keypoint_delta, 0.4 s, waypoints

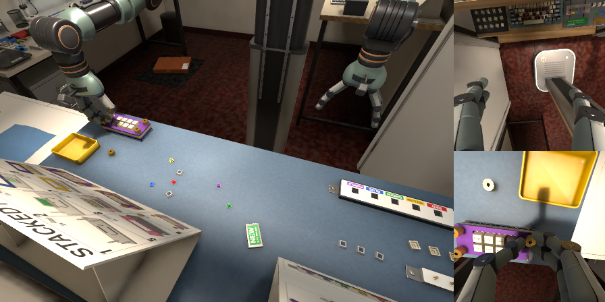R -379 423 519, 0 100 0, -98 0 19, 7, tips 0 -14 145, 12 12 147, -12 7 146. L 321 409 500, 0 100 1, -87 -1 49, 126, tips 0 75 145, 12 -74 147, -12 -74 147. Base. Camera 471, -2 75 67, 100 3 0

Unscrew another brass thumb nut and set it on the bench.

R500500504490500518512500481t500513494i500486494m500490496 L501500500 B500500500
